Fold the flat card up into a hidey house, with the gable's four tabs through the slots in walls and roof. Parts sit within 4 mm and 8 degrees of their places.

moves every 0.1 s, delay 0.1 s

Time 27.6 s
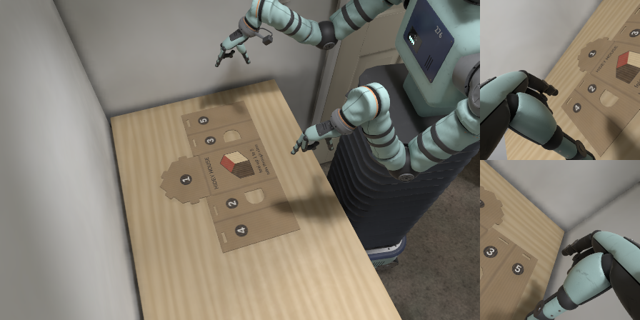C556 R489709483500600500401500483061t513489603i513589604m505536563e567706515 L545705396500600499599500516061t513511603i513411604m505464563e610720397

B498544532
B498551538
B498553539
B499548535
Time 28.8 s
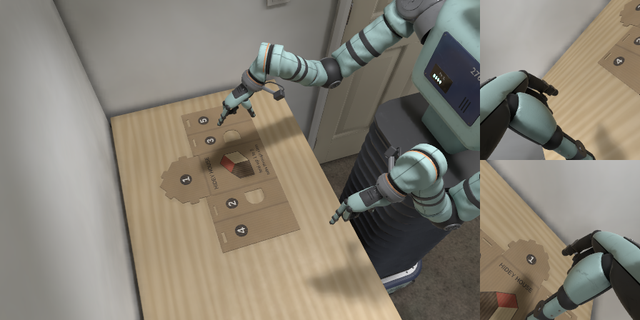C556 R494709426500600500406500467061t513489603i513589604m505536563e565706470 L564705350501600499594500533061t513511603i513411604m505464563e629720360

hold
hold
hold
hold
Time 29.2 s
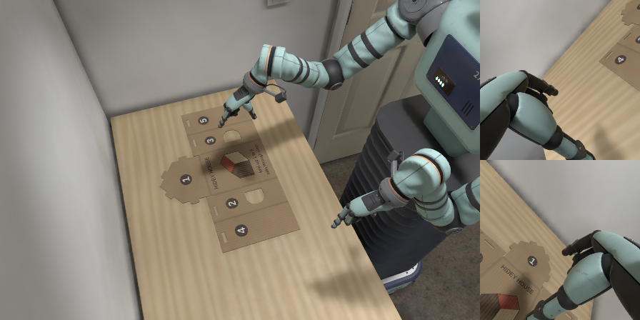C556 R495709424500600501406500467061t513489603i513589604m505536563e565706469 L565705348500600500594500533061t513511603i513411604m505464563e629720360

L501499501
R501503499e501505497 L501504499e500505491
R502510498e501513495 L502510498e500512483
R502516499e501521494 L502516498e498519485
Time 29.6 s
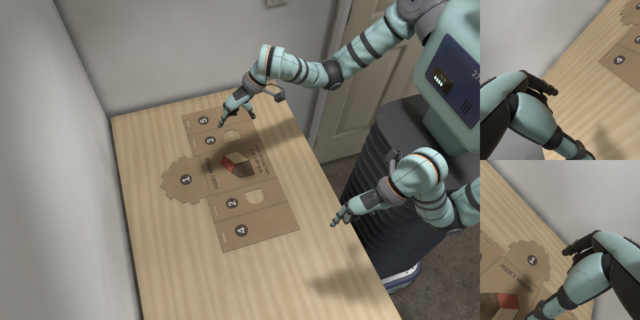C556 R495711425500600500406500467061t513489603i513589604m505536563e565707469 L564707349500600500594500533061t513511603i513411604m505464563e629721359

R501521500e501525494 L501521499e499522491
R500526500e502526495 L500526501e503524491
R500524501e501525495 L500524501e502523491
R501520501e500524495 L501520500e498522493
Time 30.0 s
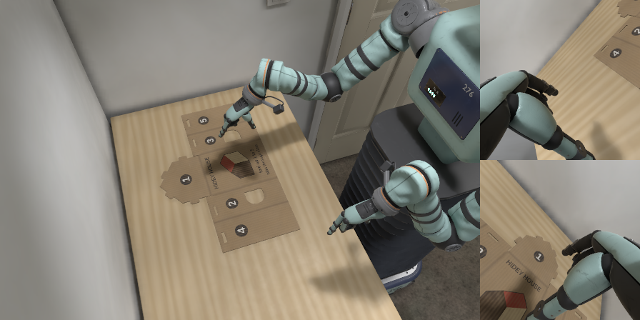C556 R495722425500600500406500467061t513489603i513589604m505536563e566718467 L564718349500600500594500533061t513511603i513411604m505464563e630730352

R502518500e499523494 L501518500e496521497
R502517499500500500500e499523494 L501518500e496521499
R501518500e499523494 L501518500e496521501
R501520501e499523494 L501520500e497522498
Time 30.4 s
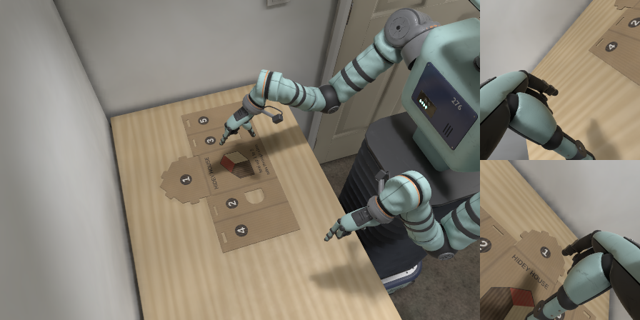C556 R495731425500600500406500467061t513489603i513589604m505536563e567729465 L564727348500600500594500533061t513511603i513411604m505464563e630740350

R501520500e500524493 L501521500500500499500e497522497
R501517500e499523492 L501518500e495522505
R501517500e499522492 L501517500e496522512
R501516500e499522491 L502517501e496522516
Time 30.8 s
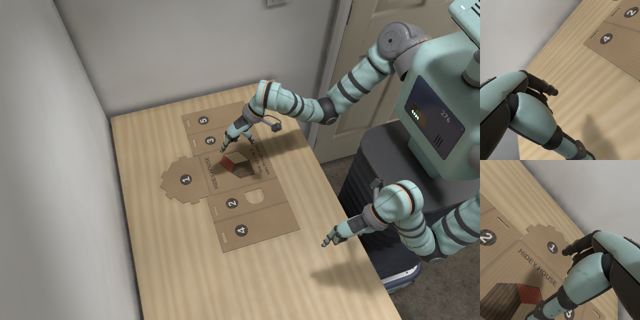C556 R495740425500600500406500467061t513489603i513589604m505536563e567739462 L564736348501600500594499533061t513511603i513411604m505464563e628750351

R501514500e499522488 L502515501e494521520
R501511500e498521485 L501511500500500501500e489519526
R502505500e499514484 L500506500e489512521
Re501505489 L500500501e494504509
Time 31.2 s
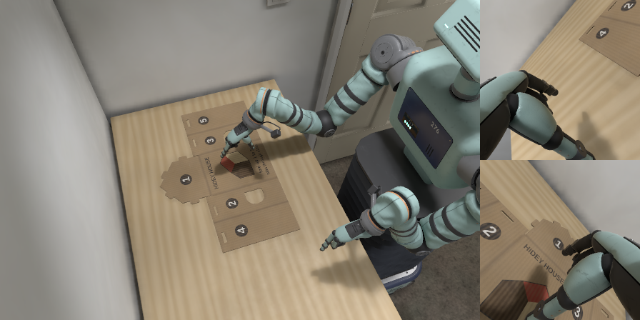C556 R495747425500600500406500467061t513489603i513589604m505536563e567749457 L564743348500600501594499533061t513511603i513411604m505464563e625759360

hold
hold
hold
hold
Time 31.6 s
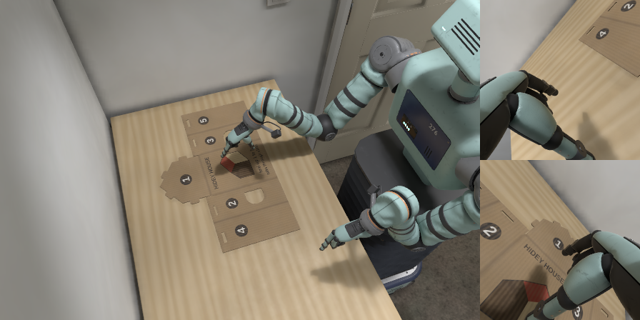C556 R495746425500600500406500467061t513489603i513589604m505536563e567751454 L564742349500600500594500533061t513511603i513411604m505464563e624760363

L498500501
R500499500 L489498511501504501500
L473495530503511502500
L457494552504518502500e471490483
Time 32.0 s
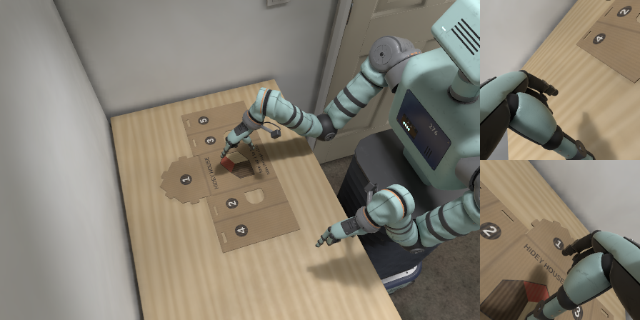C556 R495746425500600501406500467061t513489603i513589604m505536563e567751454 L560742352499600501596500528061t513511603i513411604m505464563e623760362

L450495570505522501500e461484476
L451500580504523498500e454476474
L457509580502520495500e451469473
L464518567500515494500e452464474
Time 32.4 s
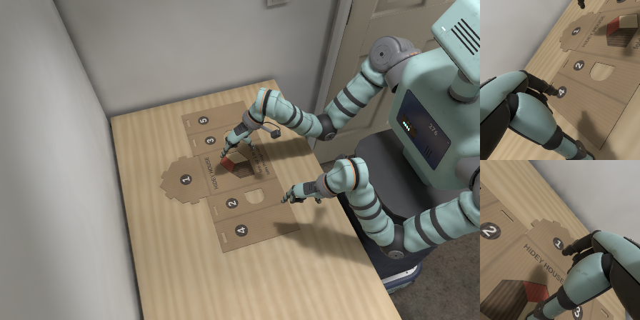C556 R495746425500600501406500467061t513489603i513589604m505536563e567751454 L538742383503600505600497497061t513511603i513411604m505464563e606752355

L469523546498509494500e458462477
L472523525497503495500e465462481
L476518510497499497500e474467486
R502499500 L482512501498498499500e484477491
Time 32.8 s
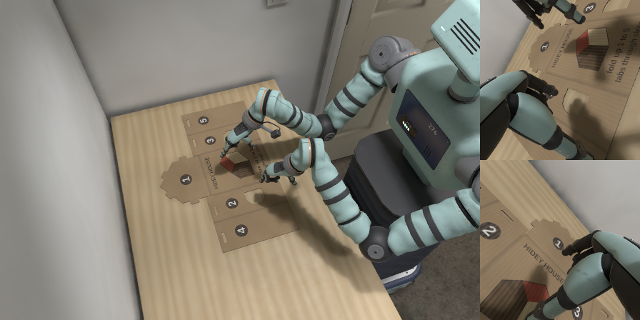C556 R495747425500600500406500467061t513489603i513589604m505536563e567751454 L524752400513599499598487488061t513511603i513411604m505464563e587736346

L491505498500498500500e492488494
L498500498
hold
hold
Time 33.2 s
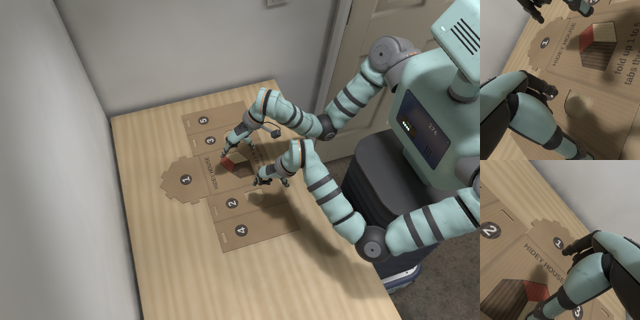C556 R495747425500600500406500467061t513489603i513589604m505536563e567751454 L520755400514599498598486490061t513511603i513411604m505464563e583730343

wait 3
L502498500
hold
L502498499
hold
hold
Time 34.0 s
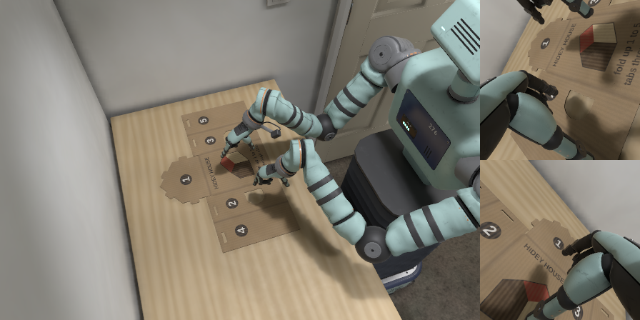C556 R495747425500600500406500467061t513489603i513589604m505536563e567751454 L521754400514599499599486490061t513511603i513411604m505464563e583730343

hold
R501498500e493499518
Re485496538
Re481492547
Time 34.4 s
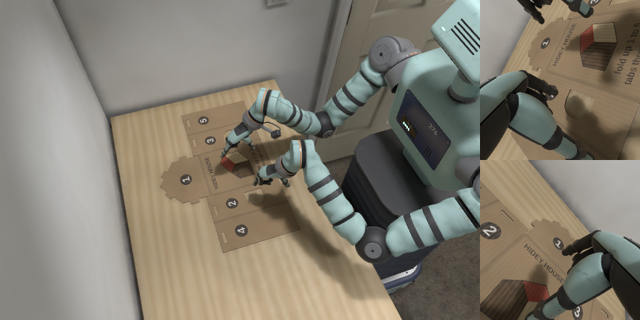C556 R495746425500600501406500467061t513489603i513589604m505536563e566751457 L521754400514599499599486490061t513511603i513411604m505464563e583730343

R501498500e480486548
Re479480548
Re479474547
Re479469543
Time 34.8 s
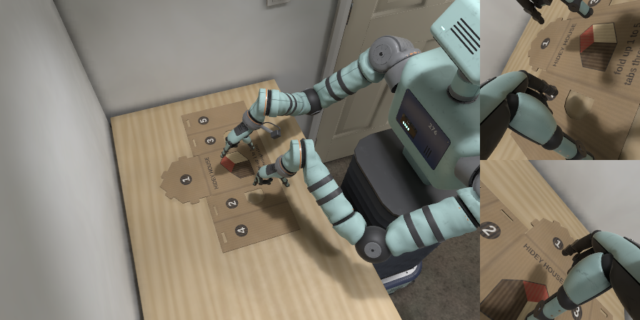C556 R495747425500600501406500467061t513489603i513589604m505536563e557745477 L521754400514599499599486490061t513511603i513411604m505464563e583730343

R501498500499500500500e480464539
Re482465532
hold
hold
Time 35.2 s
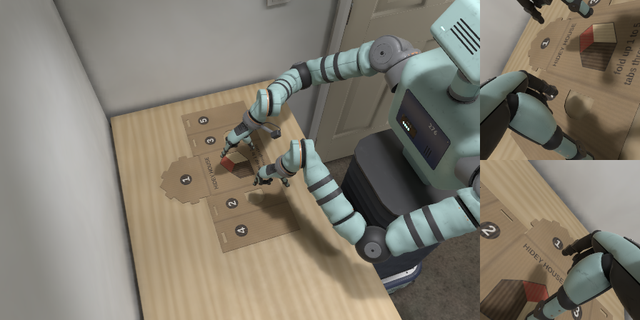C556 R495747425500600501406500467061t513489603i513589604m505536563e548731494 L521754400514599499599486490061t513511603i513411604m505464563e583730343

hold
hold
hold
R502499511501497499500 L501500500
R502500524501493498500 L501501500e498495496
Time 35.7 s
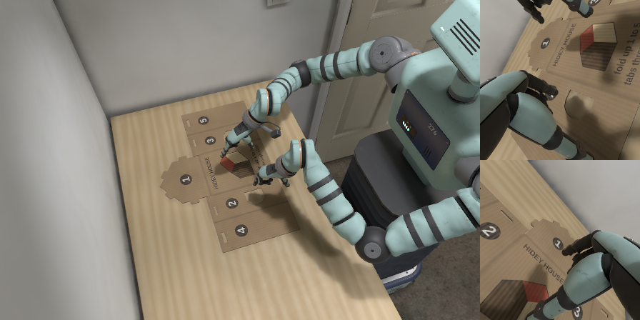C556 R495747425500600500406500467061t513489603i513589604m505536563e548730495 L521754400514599499599486490061t513511603i513411604m505464563e583730343

R503500537501490498500 L502503500e497493494
R503500546502488497500 L502504500e498495495
R504501549503487496500 L502505500e499498497
R503502550503486496500 L501506499
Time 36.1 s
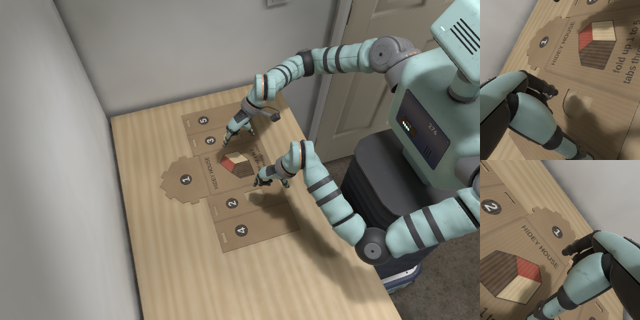C556 R495747440503600503411504454061t513489603i513589604m505536563e554726508 L521756400514599499599486490061t513511603i513411604m505464563e582728341

R503501550502486496500 L501507499
R503503549502487496500 L501506499
R503515540502489497500 L501505499
R502527528502492498500 L501504499
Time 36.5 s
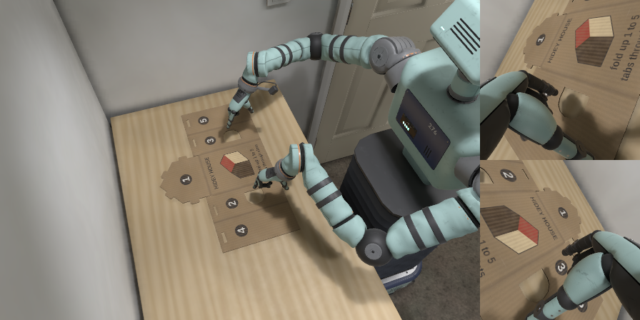C556 R496749463508599507423511437061t513489603i513589604m505536563e563721522 L521760400514599499599486490061t513511603i513411604m505464563e583729341

R502527514502496499500 L501503499
R502522504 L501501499
R502512500 L502500499
R501502499500500500500
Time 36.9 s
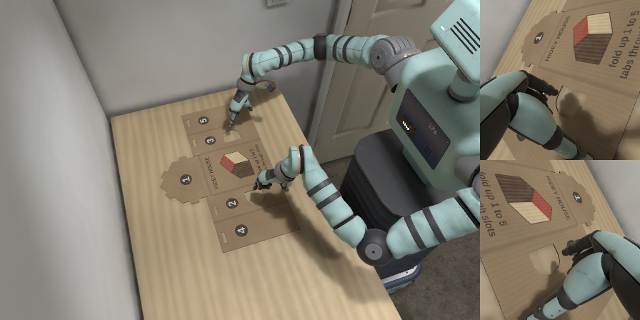C556 R496761471510599509429514431061t513489603i513589604m505536563e568725523 L521762400514599499599486490061t513511603i513411604m505464563e583730341

hold
R501498499
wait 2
R502497499
R502496498
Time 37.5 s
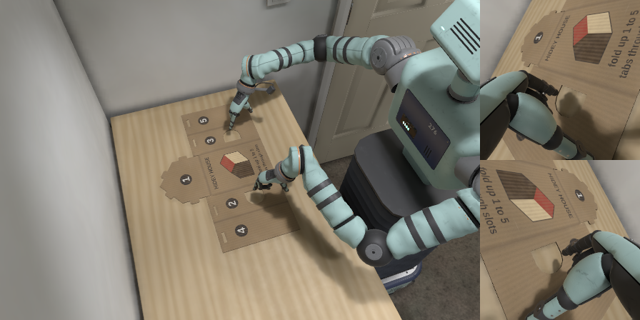C556 R496762471510599509429514431061t513489603i513589604m505536563e568725523 L521762400514599499599486490061t513511603i513411604m505464563e584730341

hold
hold
R503505499 L502505499
R504513499e504511495 L504513499
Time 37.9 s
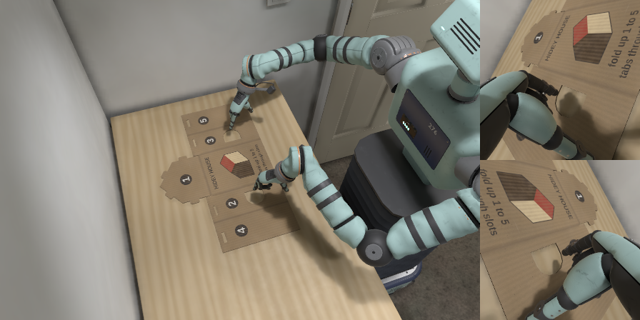C556 R496761470510599509429514431061t513489603i513589604m505536563e568725523 L521762400514599499599486490061t513511603i513411604m505464563e584730341

R503517500e505513493 L504517499
R502518500e504512494 L502517499
R502514500e502509495 L501514499
R503510498 L502510498
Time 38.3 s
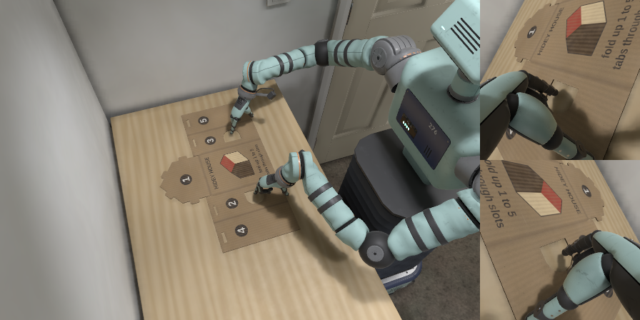C556 R497769470510599509429514431061t513489603i513589604m505536563e570730521 L522769400514599499599486490061t513511603i513411604m505464563e586733341

R507504489 L507504490
R513500477 L513501480
R519500466 L518500470i499501500
R523499458 L522500462500500499500
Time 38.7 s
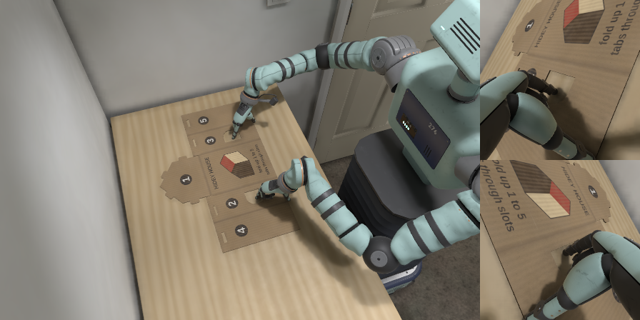C556 R500772466509599509429513431061t513489603i512589604m505536563e571732520 L524772396513599499599487490061t513511603i514410603m505464563e589735336

R525499455e496512484 L524500460
R525499455i502499501e495514481 L524500460
R526499455e493514479 L524500460
R526499456e492514477 L525500460
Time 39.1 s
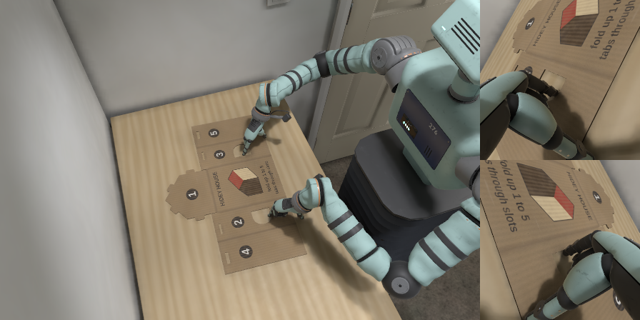C556 R510772448509599510428513431061t513489603i512590604m505536563e570737514 L534772380513599499599487489060t513511603i513412604m505464563e600737322

R526500457e493513476 L528500462
R529500459501499499500e495513475 L531500465
R536499466i502501500e501513479 L536500472
R542500473 L541500480
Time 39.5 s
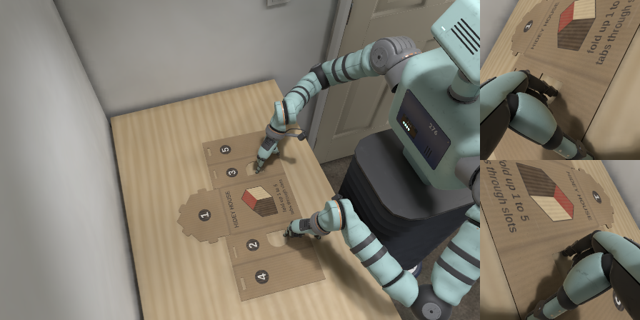C556 R522772429509599510429513431060t513489603i512588604m505536563e568743504 L546772364513599499599487489060t513511603i513412604m505464563e613736308

R547500484 L544500488i500498499
R548500492 L545500494
R540500497 L537500498
R529499499 L526500499i500498499
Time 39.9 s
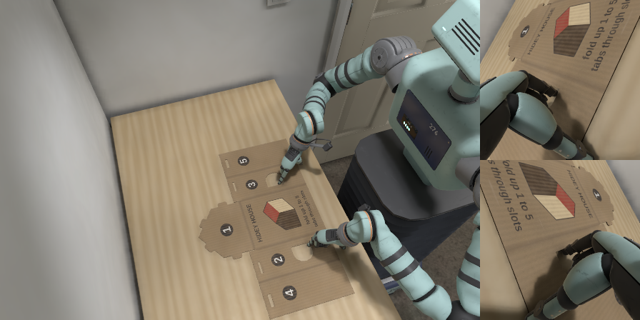C556 R541772421509599510429513431061t513489603i513590603m505536563e574749500 L564772358513599499599487490060t513511603i512412604m505464563e629735300

R516499499i501498501 L514500499i500497499
R505500500
Ri500498501
Li501500500
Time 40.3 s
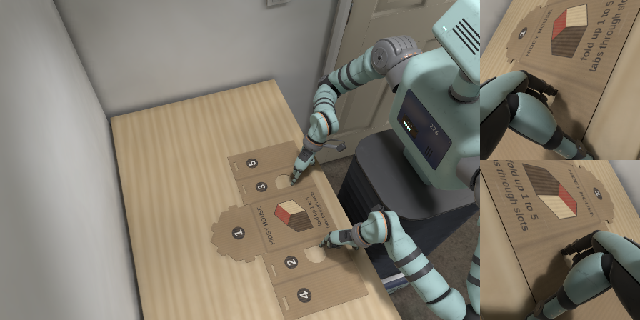C556 R549772421510599510429514431061t513489603i514590604m505536563e577750500 L571772358513599499599487490061t513511603i512410603m505464563e634735298

R501498501t500503501i499497501 L501498500t500497501i500503501
R499490502t500508501i499492501 L500490498t500492501i500509502
R495482503500499500500t500510498i499488497 L498482495500501500500t500490498i500515495
R486482508498496501500t500511492i500489492 L493481486501504502500t500489492i500515489
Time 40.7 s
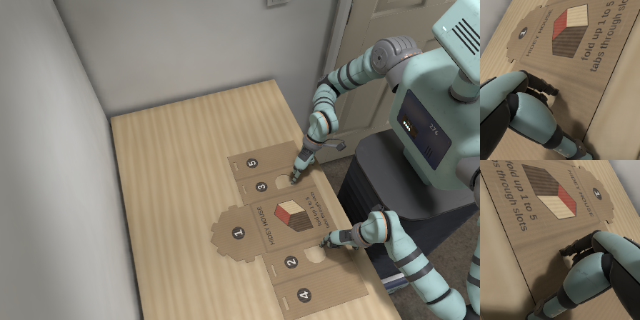C556 R549770421510599510429514431056t513493604i513586605m505536563e576750500 L571770357514599499598486490056t513507604i513413604m505464563e634734298

R477486513496492502500t500511487i500489486e494488516 L489486476501508503500t500489487i500512487
R470493518495488503500t500510489i500492490 L485494468502513505500t500490489i500503494
R464499521494486504500t500505499i500496499m500500499 L482500462503515507500t499495493i500503497
R461501522493485504500t500500499i500500499 L481501460503516507500t500497498i500499500
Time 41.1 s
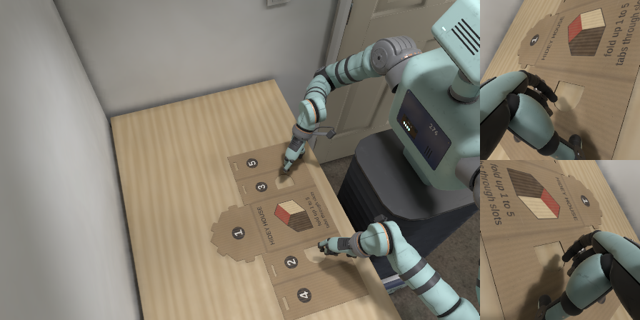C556 R539765426507600506437509423033t513508594i513569593m505536563e573745507 L566765347509600499597491477033t513492594i513431593m505464563e637725291

R461502522493485505500t500502498i500500499e502490514 L481501460503516507500t500498501i501504498m500500499
R461502522493485505500t500509497i501492497m500500498e500493508 L480502460503516508500t501500500i500501499
R462502522493484505500t500500498i500500499m501500500e495493504 L480502460503516508500t500498500i500502500
R463502522494484505500t500503499i500497499e491494500 L480501460503515508500t500493498i500506499m500500498e497500500
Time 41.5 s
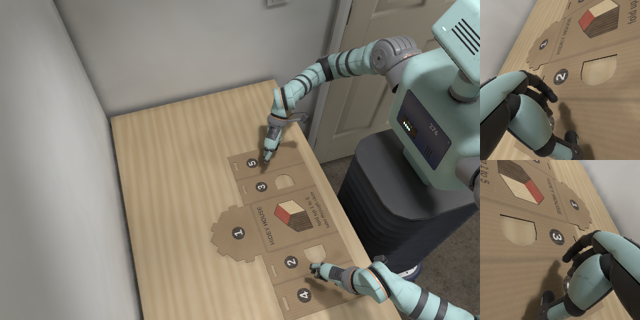C556 R521766435501600496457497410027t513512592i513567592m505536562e573740514 L557766330499600503589503454029t513489592i513433591m505464562e643716286

R466503520494486505500t500497499i500503500m500500501 L482502464503514508500t499501500i500501500m501500500
R477508513496491503500i500502500 L489509476501510505500t500502499i500498500m500500501
R490513506499496502500 L496513489500505502500
R498509503 L500509497500502501500
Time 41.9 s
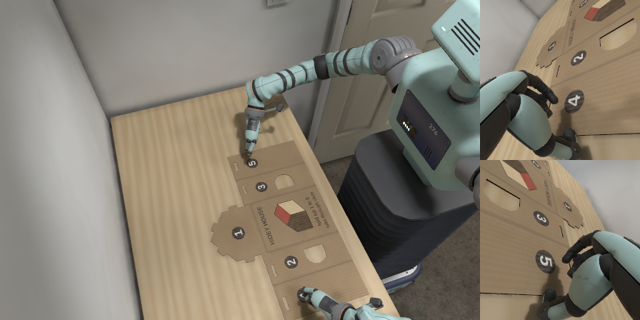C556 R506768442498599487476486404027t513512591i513567591m505536562e569738513 L549769314490599509578513438026t513488591i513434591m505464562e641718287

hold
hold
hold
hold
